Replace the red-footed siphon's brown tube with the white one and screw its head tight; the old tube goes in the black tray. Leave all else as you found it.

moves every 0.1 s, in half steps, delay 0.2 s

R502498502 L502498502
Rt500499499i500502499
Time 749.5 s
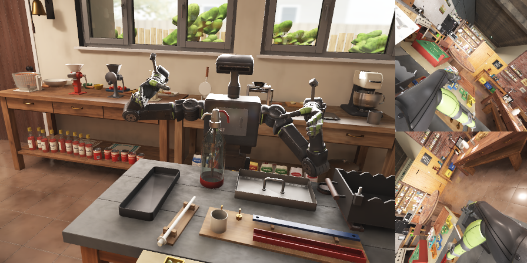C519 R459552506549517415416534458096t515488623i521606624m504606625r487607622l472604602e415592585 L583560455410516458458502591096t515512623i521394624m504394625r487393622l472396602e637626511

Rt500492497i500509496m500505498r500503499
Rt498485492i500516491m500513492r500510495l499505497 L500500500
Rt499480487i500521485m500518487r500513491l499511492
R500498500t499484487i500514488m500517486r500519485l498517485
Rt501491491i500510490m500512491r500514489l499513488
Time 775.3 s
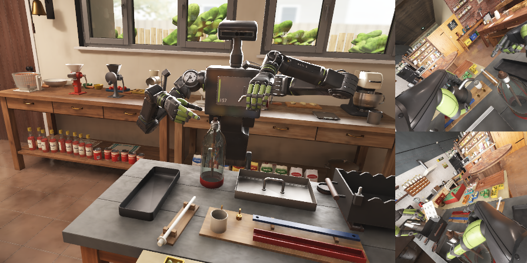C519 R504563483596528495493504400072t515488623i515606624m506544575r490540567l478539562e439600565 L552554478486595473545531584035t515480624i522430626m503431626r487438622l472437609e644536505

hold
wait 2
Lt502459484
hold
hold
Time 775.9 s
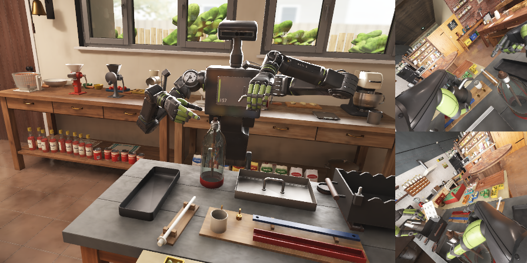C519 R504563483596528495493504400072t515488623i515606624m506543575r490540566l478540560e439600565 L552554478486595473545531584035t517480624i520429626m503431626r487438622l472437609e644536505

hold
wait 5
Lt502459484m502515494
hold
hold
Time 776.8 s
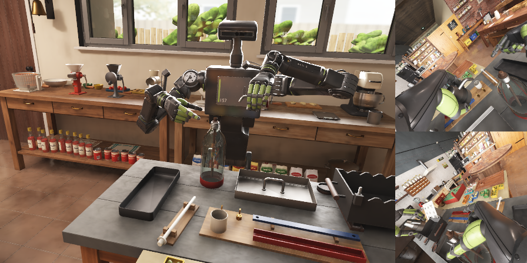C519 R504563483596528495493504400072t515488623i515606624m506543575r490540566l478540560e439600565 L552554478486595473545531584035t516480624i520429626m502431626r487438622l472437609e644536505

hold
hold
R519504503t500510502i500484502
R539512505t500511502i500482502
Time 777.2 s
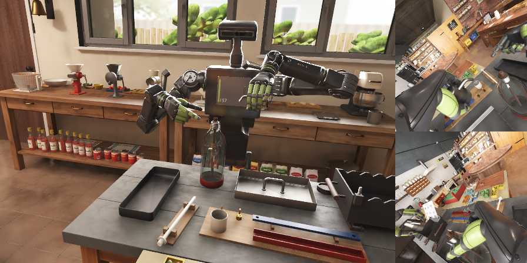C519 R504563483596528495493504400072t515488623i515606624m506543575r490540566l478540560e439600565 L552554478486595473545531584035t515480624i520430626m503431626r487438622l472437609e644536505

R555516506t500513501i500486501
R561518505t500510500i500489500
R553512503500498500500t500509499i500489499
R535508501t500509499i500490499
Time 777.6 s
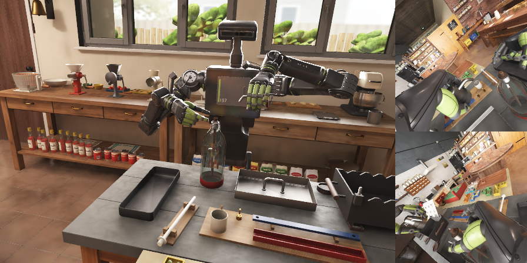C519 R513566484596528495493504400049t515501625i515587626m506543575r490540566l478540560e442602564 L552554478486595473545531584035t515480624i520430626m503431626r487438622l472437609e644536505

R516502502t500510500i500488500
Rt500511500i500488500
Rt500510500i500489500 Lt502459484i500527490
Rt500510500i501488500
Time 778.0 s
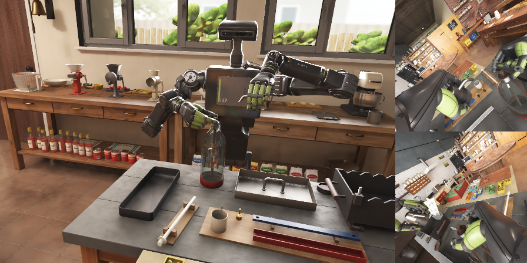C519 R519568484596528495494504400029t515513625i515572625m506543575r490540566l478540560e445605562 L552554478486595473545531584035t515480624i520430626m503431626r487438622l472437609e644536505

Rt500510500i501491500
Rt499511500i500495500
Rt500511500i500497500
Rt500502499i500496499m500500499r500500499l500500499 Lt505460485i499526491
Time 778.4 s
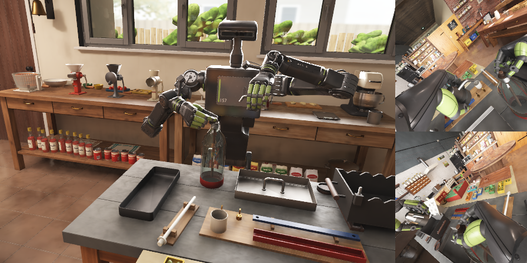C519 R519567484596528495494504400010t515526625i516559625m506543574r490540566l478540560e445605562 L552554478486595473545531584035t513480624i521430626m503431626r487438622l472437609e644536505

Rt501506497i502489497m500500498r500500498l501500498
Rt501511496i503484495m500500497r500500497l501500497 Lt505461486i499525491
Rt501515496i502486495m500500497r500500497
Rt502515496i502487495m500500497r500500497l501500497 Lt505462487
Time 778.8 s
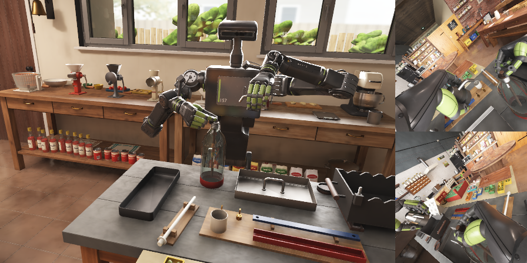C519 R519567484596528496494504400003t515531624i516555625m507543573r490540565l479540559e445605562 L552554478486595473545531584035t512480624i521430626m503430626r487438622l472437609e644536505

Rt502516495i502487495m500500497r500500497
Rm500500497r500500497l500500498
Rm500500497r500500497l500500498
Lt506462487i498524492m502514495
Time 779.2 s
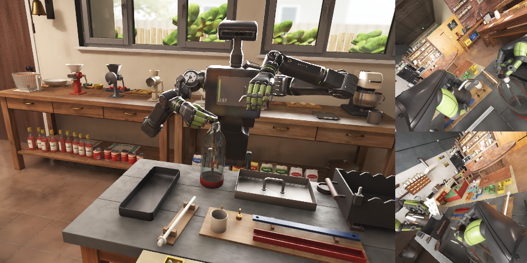C519 R519567484596528496494504400003t515532624i516555625m507544569r490540561l479540555e445605562 L552554478486595473545531584035t513480624i522430626m503431626r487438622l472437609e644536505

Rt502514495i503486494m500500497r500501497l500501498
hold
Rt502514496m500500497l500501498
Lt505458484i499526491m501515494
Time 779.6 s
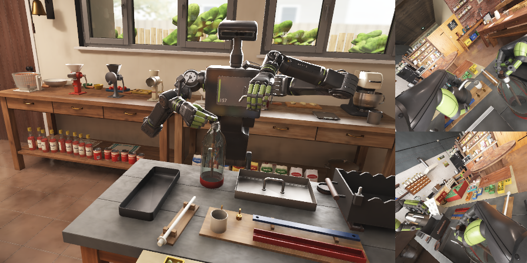C519 R519567484596528495494504400002t515532624i517555625m507544566r490540558l478540553e445605562 L552554478486595473545531584035t514480624i521430626m504431626r487438622l472437609e644536505

R501484504i501486495m500501498r500501499l500501499
R500462502 Lt505457483i500527490m501516494
R500428502
R500394502500500498500r499502499e496452430 Lt505458484
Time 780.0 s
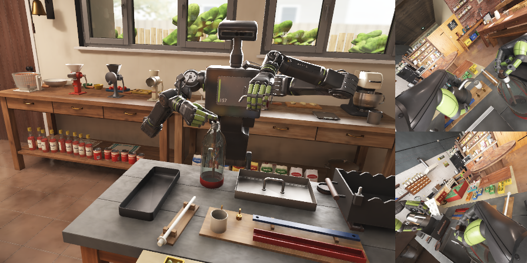C519 R519565484596528496494504400003t515532624i517555625m507544563r490541556l478541551e445604561 L552554478486595473545531584035t514480624i520430626m504431626r487438622l472437609e644536505

R500374502t503513496i502487495e498434417 Lt505460485i497526491m500515494
R500366502i501488495e498418415
R500362502t502512496e501406419 Lt506461486i497525491
R500364502500500498500t502513496
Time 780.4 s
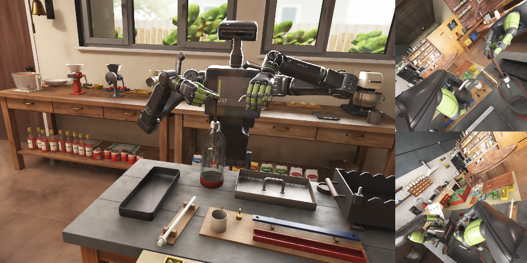C519 R519543484596528495494504400003t516531624i517555626m507545563r490543556l478542551e444594548 L552554478486595473545531584035t514480624i523430626m504431625r487438622l472437609e644536505

R503364504t502514496i502487495
R503366504 Lt505460485
R501382504t502515496i502486495 Lt505458484i498527491
R501414504t502515495e518432469
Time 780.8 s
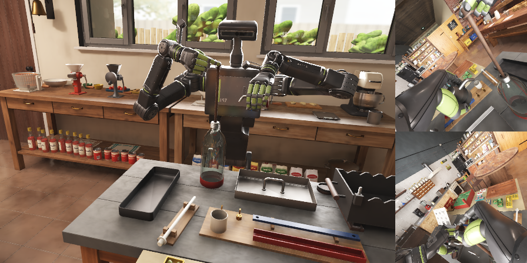C519 R519515484596528495494504400003t516531624i516554625m507545563r490543556l478542551e444573532 L552554478486595473545531584035t515480624i522430626m503431625r487438622l472437609e644536505

R501448504e516462482
Rt502512496i503487494e507486493 L500496502
R498494502t501511497i502488495 Lt505460485i497526490
Rt501511497i502489496 Lt505462486i497525491m501514495
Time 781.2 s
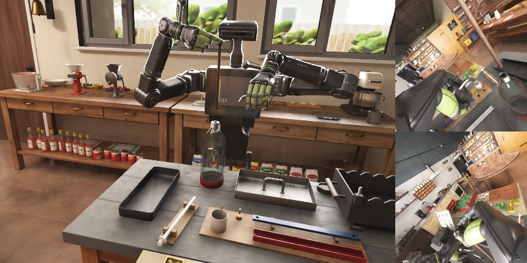C519 R519498484596528495493504400003t516532624i516555626m507545563r490543556l478542551e447557525 L552554478486595473545531584034t515480624i523430626m503431625r487438622l472437609e644536505

Rt502514496i502487495
R501498504500498500500t502515496 Lt504460485
Rt502516495i502485494 Lt504459485i497526490 B501500501
B505497510
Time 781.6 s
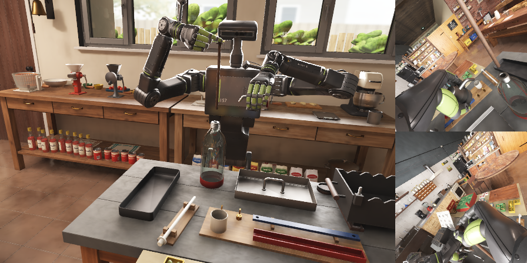C519 R519499484596528495493504400003t516531624i517555625m507545563r490543556l478542551e447556525 L552554478486595473545531584035t516481624i523430626m503432625r487438622l472437609e644536505

B512492526
Rt502515495 B521488544
B527485556
Rt501514496 B530483562
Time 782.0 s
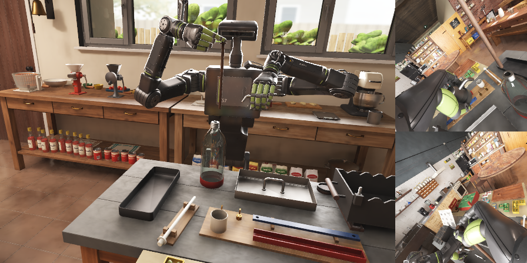C519 R523498480596528500499504400003t516532624i516555625m507545563r490543556l478542551e448556519 L556554476487595472541531586035t516481625i521430626m503432625r487438622l472437609e645536506

B529483561
B525486552
B518490538
Rt501513496i502486495 B509495520
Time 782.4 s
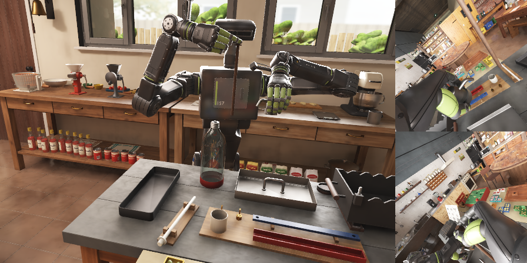C519 R533499463595527518517505402003t516531624i516554625m507545563r490543556l478542551e454556491 L566555465492595471525530592035t516480625i521430626m503432625r487438622l472437609e650536513

Ri502487495 Lt503458484m502514495
hold
Rt501512497i502488496
Rt501511497
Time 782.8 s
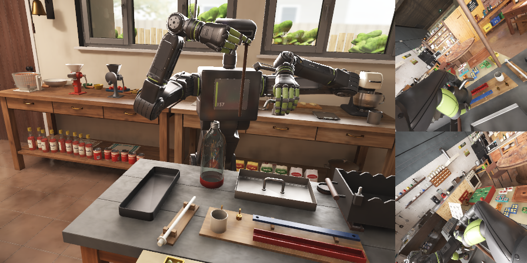C519 R538499461593528523523504403003t516531624i516554625m507545563r490543556l478542551e457556480 L571554464494595470520531593035t516480624i521430626m503432625r487438622l472437609e652536516

Ri502489496
Rt501510497i502490496
Rt501508498i501491497
Ri501492497
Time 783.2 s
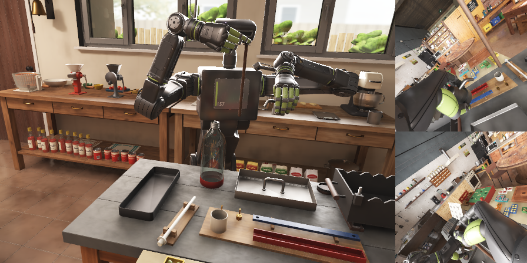C519 R538499461593528523522504403004t516531624i516554626m507545563r490543556l478542551e458556480 L571554464494595470520531593035t516480624i521430626m503431625r487438622l472437609e652536516

Rt501509498
Rt501508498
Rt502518495i503484494m500500501r500500501
Rt503527490i505476488
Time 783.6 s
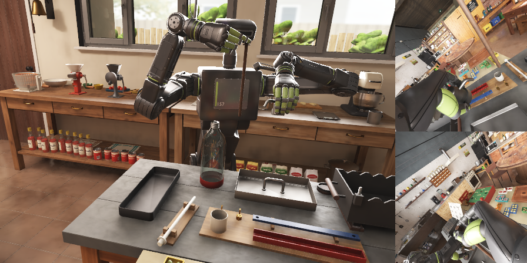C519 R538499461593528523522504403004t516530624i516554625m507545563r490543556l478542551e457556480 L571554464494595470520531593035t516480624i521430626m503431625r487438622l472437609e652536516

Rt503529488i505473486 Lt502459485
Rt503529488i505471485
Ri506472486
Rm500500499r500500499
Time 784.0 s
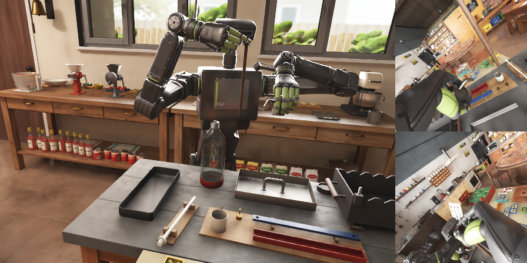C519 R537499461593528523522504403002t515532624i516554625m507545563r490543556l478542551e457556480 L571554464494595470520531593035t515480624i521430626m503431625r487438622l472437609e652536516

Lt504461486i499525491m502514495
R503502493
R507510479502502502500 Lt504462487
R510524456507506505500 Lt504460486i498526491
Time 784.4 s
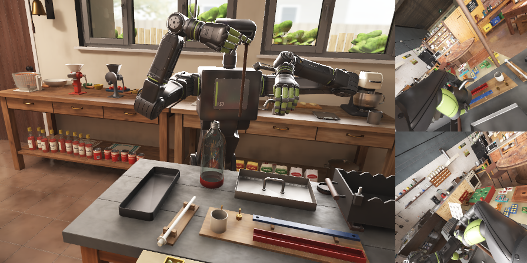C519 R538499461593528523522504403002t515532624i516554626m507545563r490543556l478542551e457556480 L571554464494595470520531593035t514480624i521430626m504431626r487438622l472437609e652536516

R509540434511510509500 Lt504459485
R499558423516518514500
R484572428521524517500 Lt504460486
R465580440527528522500 Lt505459485
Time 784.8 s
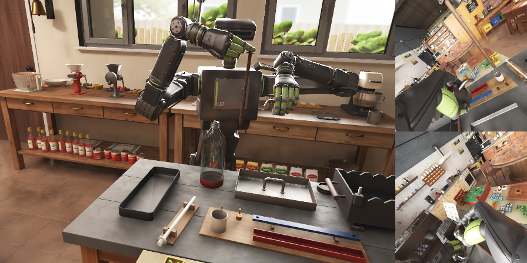C519 R539506449593531519516511402002t515532624i516554626m507545563r490543556l478542551e459557480 L571554464494595470520531593035t514481624i521430626m504431626r487438622l472437609e652536516

R451586452532532526500e479506509 Lt505460486i499525491
R442588464534534527500 Lt504461486
R438590472534534527500 Lt504460485i499526491
R430588480534536529500
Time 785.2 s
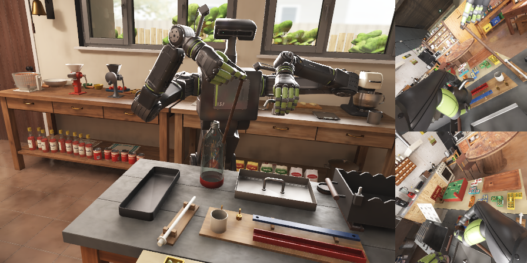C519 R533522436591542508495529405002t515532624i516554626m507545563r490543556l478542551e455559482 L571554464494595470520531593035t515481625i520430626m504431626r487438622l472437609e652536516

R429588486534536529500 Lt504458484
R428586492534536529500e462482517
R428584494534534529500e453466523
R425582497536534529500e457458522
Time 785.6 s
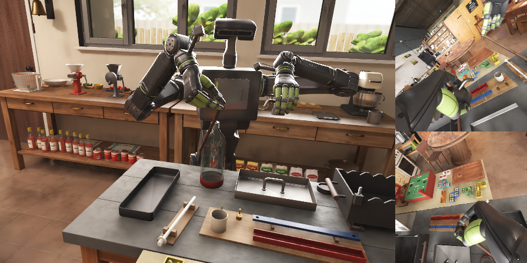C519 R516545430579561497459550423002t515532624i516554626m507545563r490543556l478542551e448559485 L571554464494595470520531593035t515481624i520430626m504431626r487438622l472437609e652536516

R423582499536534527500t505528489i506471485e466460519
R421584501534536529500e474462516
R423582501534536529500e483458510 Le500500500
R424582503534534527500e495464505
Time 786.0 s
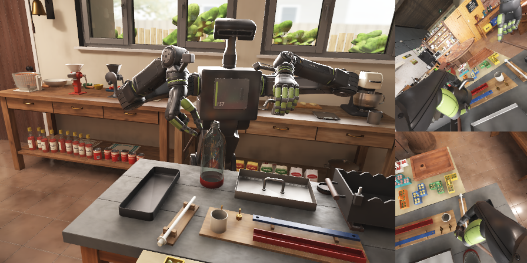C519 R498564429564577497431555453002t515532624i516554626m507545563r490543556l478542551e438551490 L571554464494595470520531593035t515481624i520430626m504431626r487438622l472437609e652536516

R420584503536534529500e506470497
R420584505536534529500e511476494
R422582507534534529500e524484482
R422584507532534528500e529494480
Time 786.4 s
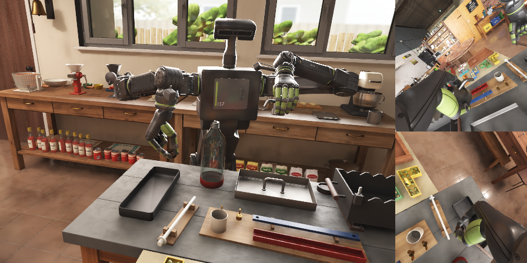C519 R480583429546589504412546488002t515532624i516554626m507545563r490543556l478542551e436544491 L571554464494595470520531593035t515481624i520430626m504431626r487438622l472437609e652536516

R424584507532532526500e537506475
R436584507527526522500e539518476
R456588506519518518500
R475592506510510511500
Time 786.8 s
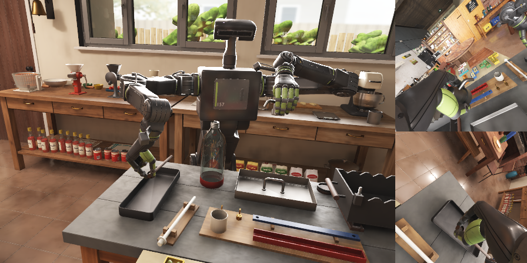C519 R463602430531593517406528520002t516532624i516554626m507545563r490543556l478542551e441543488 L571554464494595470520531593035t515481624i520430626m504431626r487438622l472437609e652536516

R491588505 Lt503459485m500514495
R499578504500502502500
R501562504
R503542504 Lt503460486i500526491
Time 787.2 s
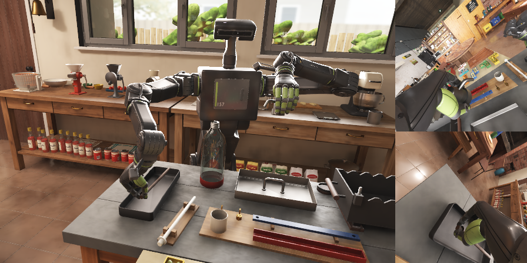C519 R458622430526594522406520528002t516532624i516554626m507545563r490543556l478542551e447551484 L571554464494595470520531593035t515480624i520430626m503431626r487438622l472437609e652536516

R503526504 Lt503461486i500525491
R500512502 Lt503462487
hold
Lt503460486i500526491
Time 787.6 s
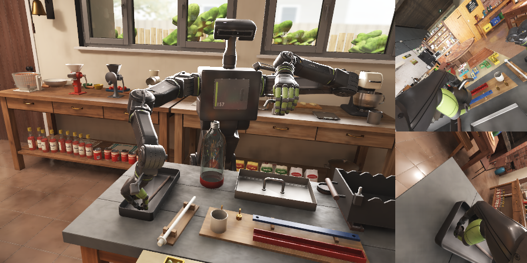C519 R458631431526594522406520528002t516532624i516554626m507545563r490543556l478542551e449556484 L571554464494595470520531593035t515481624i520430626m503431626r487438622l472437609e652536516

hold
Lt503459485
Lt504460486
Lt504462487i499525492
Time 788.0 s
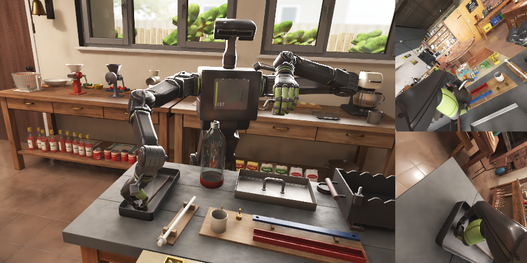C519 R458631430526594522406520528002t516532624i516554626m507545563r490543556l478542551e450557484 L571554464494595470520531593035t514480624i521430626m503431626r487438622l472437609e652536516

R503496504
Lt504463488i499524492m502513495
hold
Lt504465488i498523492
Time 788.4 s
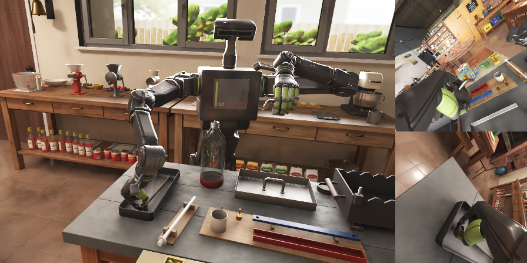C519 R458631431526594522406520528002t516532624i516554626m507545563r490543556l478542551e449557484 L571554464494595470520531593035t514480624i522430626m503431626r487438622l472437609e652536516

hold
Rt503520493i504479490 Lt505462487i497524491
Rt501506499i501494498 Lt505459485i498526490m501514494
R500498502t500499500i500501500 Lt505458484
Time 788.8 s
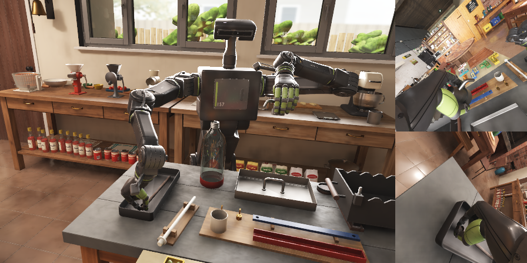C519 R458631431526594522406520528002t516532624i516554626m507545563r490543556l478542551e449556484 L571554464494595470520531593035t514481624i522430626m504431626r487438622l472437609e652536516

Rt500497500i499503500 Li498527490
Rt500496499i499506499m500500501r500500501 Lt505457484m500515495
Rt500484499i499521499m500500502r500499502l500500503
Rt500474499i499531499m500499507r500498506l501498505 Lt506457483
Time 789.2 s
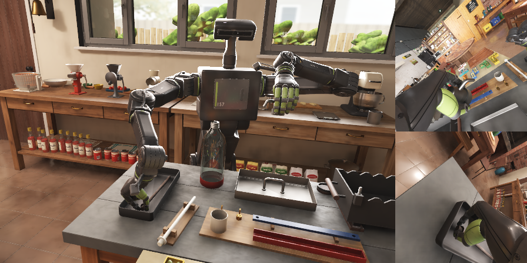C519 R458631430526594522406520528007t515529625i516556626m507545563r490543556l478542551e450557484 L571554464494595470520531593035t515481624i522431626m504431625r487438622l472437609e652536516

Rt500479500i500531500m500499505r500499504l501497504 Lt505458484i498526490
R501498504t499490500i500526499m500500506r500497504l501498504 Lt505460486i498525491m502514495
R499490504i501520498m499500505r500498503l500499504
R499474504i501514498m499500505r500499503l500500503
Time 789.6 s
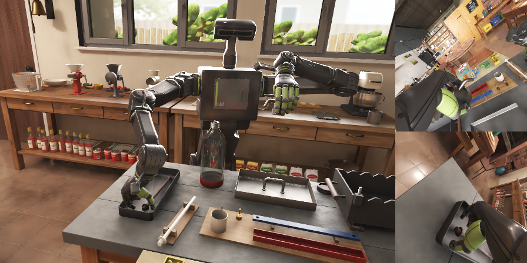C519 R458630430526594521406519528043t516505624i515583625m507544569r490541561l478539556e450556483 L571554464494595470520531593035t515481625i520430626m503432626r487438622l472437609e652536516

R501442506500502498500t500499500i501500500m500500503 Lt503459485
R506418513500508498500i499493502r500501502
R515416532502522498500i499491502
R523430549504536497500e474462516 Le500498500
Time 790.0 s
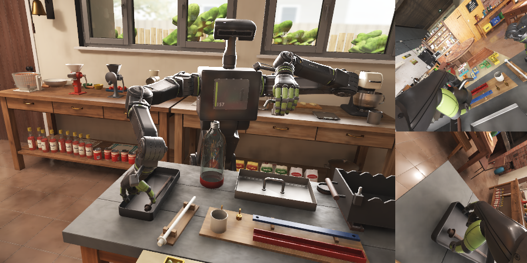C519 R458622431527594521407520529051t515504624i516597624m506544574r490539564l478539559e448553484 L571554464494595470520531593035t516481625i520430626m503432626r487438622l472437609e652536516

R531452560505548495500e474460516
R536466566507558495500e471464522
R535476562509562495500
R532478552509562493500
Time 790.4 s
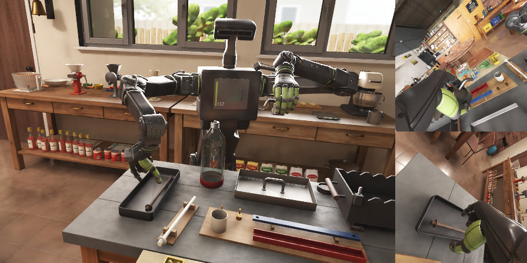C519 R464609441534593514420521556048t515504624i515590625m506544574r490540566l478539559e441544488 L571554464494595470520531593035t516481625i520430626m503432626r487438622l472437609e652536516

R530482540509562493500 Lt502458485i500526491
R529484530509564493500
R525488521507564495500
R522490511507562495500 Lt503460485i499525491
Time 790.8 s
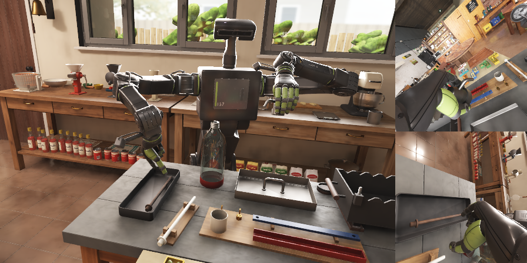C519 R471605451541591502454519586048t515504624i515590625m506544574r490540566l478539559e433542494 L571554464494595470520531593035t515481625i521430626m504432626r487438622l472437609e652536516

R523494503507562493500 Lt503461486
R522496495507562493500 Lt503462487i498524492m501513495
R516496488507562495500 Lt504461486i498525491
R515498480507562495500
